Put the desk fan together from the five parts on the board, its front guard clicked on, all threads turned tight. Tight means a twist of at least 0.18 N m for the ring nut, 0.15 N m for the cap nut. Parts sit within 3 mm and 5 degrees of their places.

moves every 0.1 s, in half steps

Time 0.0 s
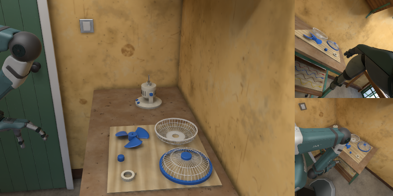C525 R383651478547588500587453489096t515488623i521606624m504606625e395555473

hold
B500500504
B500500513
B500500526
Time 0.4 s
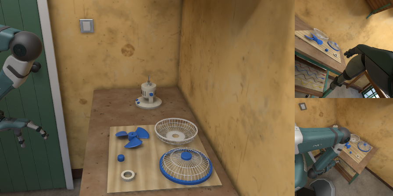C525 R383651480547588501588453491096t515488623i521606624m504606625e395555475

B500500540
B500500552
B500500563
R498500501 B500500570
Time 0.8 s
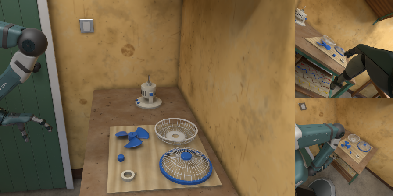C525 R382651494547588508588453505096t515488623i521606624m504606625e395555488

B500500577
B500500580
B500500581
B500500579
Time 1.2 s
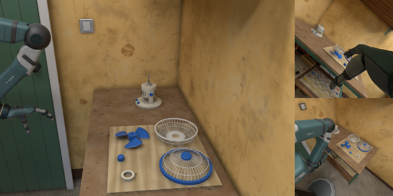C525 R377651513544588518585453524096t515488623i521606624m504606625e391555510

B500500576
B500500570
B500500561
B500500551
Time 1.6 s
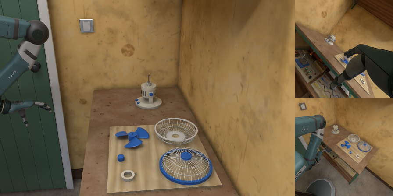C525 R369651527539588526579453540096t515488623i521606624m504606625e383555528

B500500539
B500500526
B500500513
R502500499 B505500503
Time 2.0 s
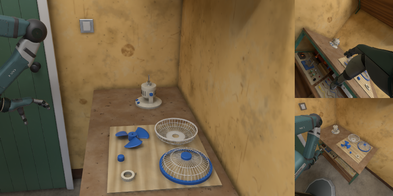C525 R366651532538588529576453545096t515488623i521606624m504606625e379555535

B516500499
B531500499
B544500500
B555500500
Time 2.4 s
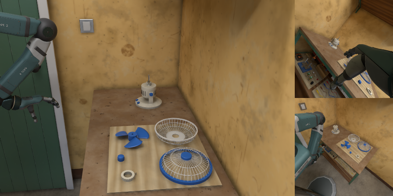C525 R378651539538588529576453545096t515488623i521606624m504606625e388555541

B562500500
B565500500
B565500500
B562500500
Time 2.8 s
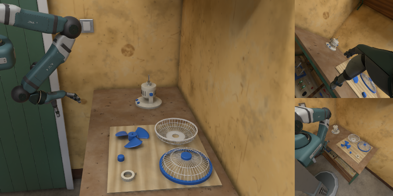C525 R401651553538588529576453545096t515488623i521606624m504606625e410555554

B554500500
B544500501
B532500501
B518500500
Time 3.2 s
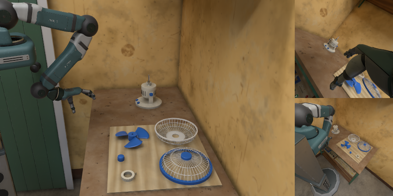C525 R415651562538588529576453545096t515488623i521606624m504606625e426555564

hold
hold
hold
hold
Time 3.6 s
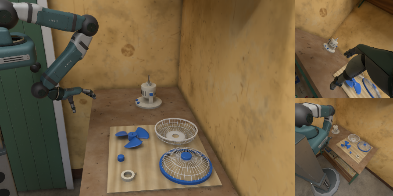C525 R415651561538588529576453545096t515488623i521606624m504606625e428555565

hold
hold
hold
hold
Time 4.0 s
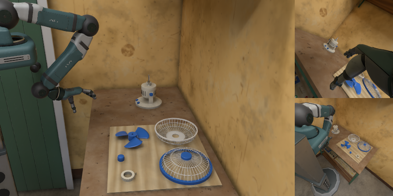C525 R415651561538588529576453545096t515488623i521606624m504606625e428555565

hold
Ri501500500m501500500
Ri502500500m502500500
hold
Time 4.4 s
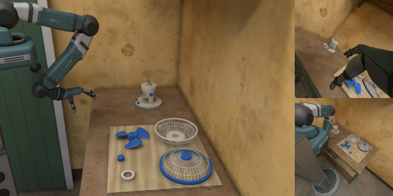C525 R415651562538588529576453545096t515488623i523605624m506606625e428555565

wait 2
Ri501500500
hold
R504498499t500505501i500493501m500494500
R525490495500506500500t500511501i500485501m500488500
R550478491499514498500t500513501i500486501m500488500
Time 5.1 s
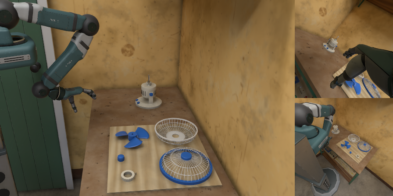C525 R417651561538588528577453544091t515493624i523598626m506600625e429554564

R586464487500520497500t500513500i500489500m500488500
R611454482500524497500t500512500i500489500m500488500
R622448477500524497500t500512500i500489500m501488500
R624448473497522497500t500513500i500489500m501488500
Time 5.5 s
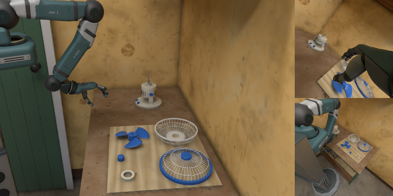C525 R437642558543587522582452532060t515509624i524582626m506585625e437535553

R624450473497520497500t500511500i500488500m500488500
R624450473499518498500t500510500i500488500m500488500
R626450471500518497500t500509500i500494500m500490500
R626450469499516496500t500504500i500496500m500495500
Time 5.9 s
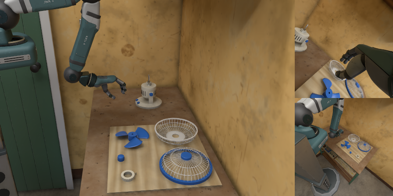C525 R463632552547587515584451521033t515522625i524569626m507571625e438515541

R625452467497514497500t500503500m500497500
R623452468497512497500t500500499
R623450468497512497500t500506499i500496499m500496499
R620452468499510498500t500502500i500499500m500499500
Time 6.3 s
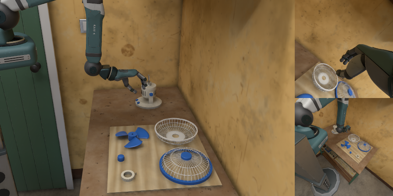C525 R485624547550586510585449515028t515524624i524567626m507568625e436503533

R600460472499508498500t500505499i500497499m500498499
R572470480499506498500t500499500i500502500m500501500
R539484487
Rt500498501
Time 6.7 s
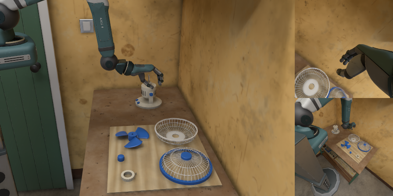C525 R504616542551586507585449511023t515527624i524566625m507566625e434499529

hold
hold
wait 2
R500506500e500508500
R500518500e500520500
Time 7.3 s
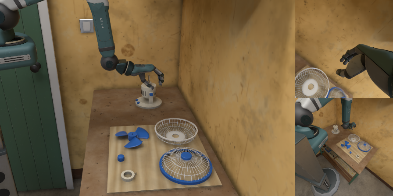C525 R505616541551586506585449511026t515526624i524567625m507567625e435500529

R500532500e500532500
R500544500e501544502
R500552500e504552502
R500552500e504552502
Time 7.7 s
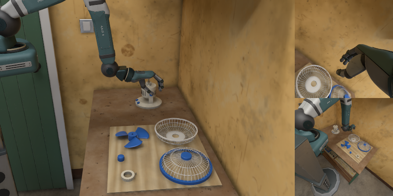C525 R505625541551586506585449511026t515526624i524567625m507567625e435508529

R500548500e503548500
R500542500e500544500
R500542500e500544500
R500540500e500542500
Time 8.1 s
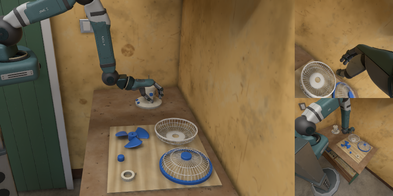C525 R505634541551586506585449511026t515526624i524567625m507567625e435518529

R500538500e500538500
R500538500e500540500
R500540500e500542500
R500540500e500542500
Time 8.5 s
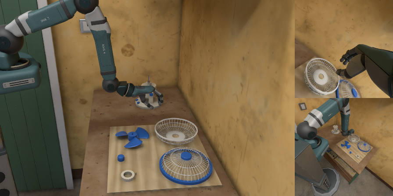C525 R505643541551586506585449511026t515526624i524567625m507567625e435526529

R500538500e500540500
R500538500e500538500
R500538500e500538500
R500538500e500538500
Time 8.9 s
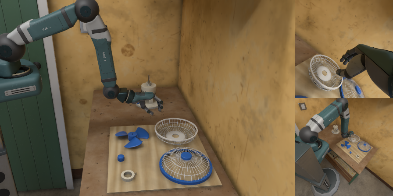C525 R505651541551586506585449511026t515526624i524567625m507567625e435534529

R500532500e497534500
R499520498e493522498
hold
hold
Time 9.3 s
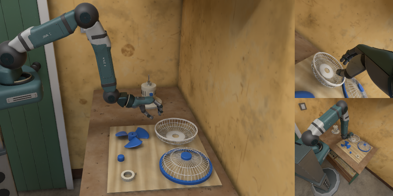C525 R504655541551586506585449511026t515526624i524567625m507567625e434539528

hold
hold
hold
R501514502
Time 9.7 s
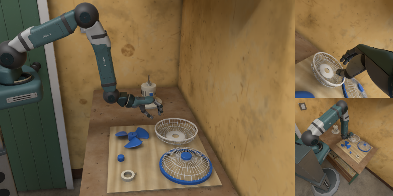C525 R504655541551586506585449511026t515526624i524567625m507567625e434538528

R501526502
R501534502
R501530502
R498520501
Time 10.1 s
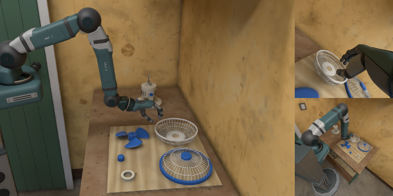C525 R505661541551586506585449511026t515526624i524567625m507567625e437544529

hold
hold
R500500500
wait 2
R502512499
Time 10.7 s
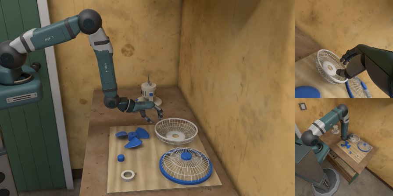C525 R505662541551586507585449511026t515526624i524567625m507567625e437545529

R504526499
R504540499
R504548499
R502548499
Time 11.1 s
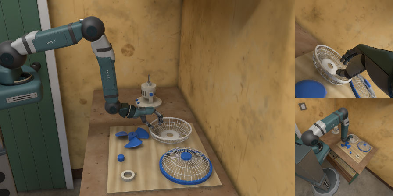C525 R506670541551586506585449511026t515526624i524567625m507567625e439551529

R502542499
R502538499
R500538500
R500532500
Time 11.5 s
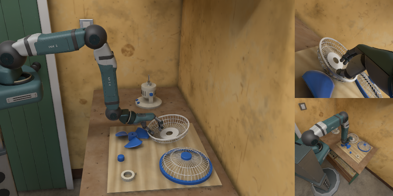C525 R506678541551586506585449511025t515527624i524567625m507567625e441559529

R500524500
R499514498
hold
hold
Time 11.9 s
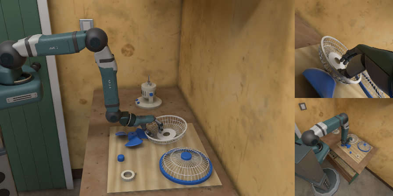C525 R506680541551586506585449511025t515527624i524567625m507567625e442563529

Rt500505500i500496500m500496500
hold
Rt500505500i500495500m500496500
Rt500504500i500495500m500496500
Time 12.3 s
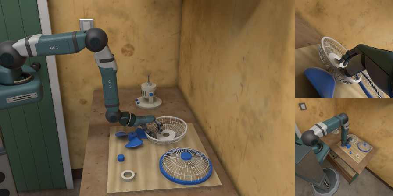C525 R506680541551586506585449511015t516532624i524563625m507563625e442563529

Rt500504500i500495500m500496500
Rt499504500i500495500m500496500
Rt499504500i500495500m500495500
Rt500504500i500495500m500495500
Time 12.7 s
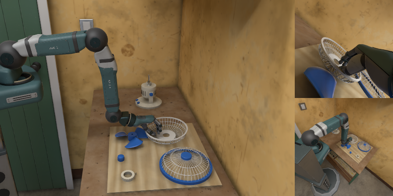C525 R506680541551586506585449511004t515537624i524557625m507557625e442562529

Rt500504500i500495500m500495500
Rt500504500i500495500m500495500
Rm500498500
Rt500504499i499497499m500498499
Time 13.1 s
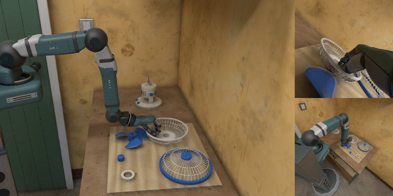C525 R506680541551586506585449511000t515542624i524551625m507552625e442563529

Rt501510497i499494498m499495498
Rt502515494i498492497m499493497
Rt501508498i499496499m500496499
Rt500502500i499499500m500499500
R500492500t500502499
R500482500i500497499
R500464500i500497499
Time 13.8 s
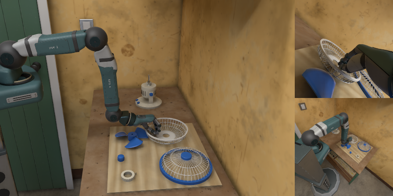C525 R506679541551586506585449511000t515543624i524551626m506551625e442561529

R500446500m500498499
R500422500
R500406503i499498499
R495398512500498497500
